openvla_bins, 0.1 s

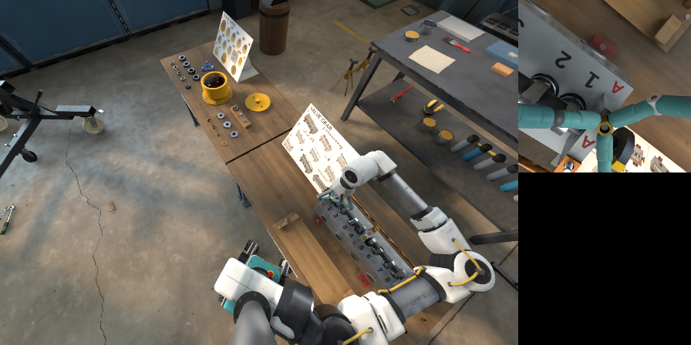R 320 125 884, 0 44 90, -63 -69 34, 9, tips 0 -11 166, 10 5 167, -10 6 167. Base. Camera 1016, -1 -44 -90

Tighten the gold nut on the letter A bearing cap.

128 128 127 128 126 124 0 128 127 129 130 129 129 127 129 129 128 128 128
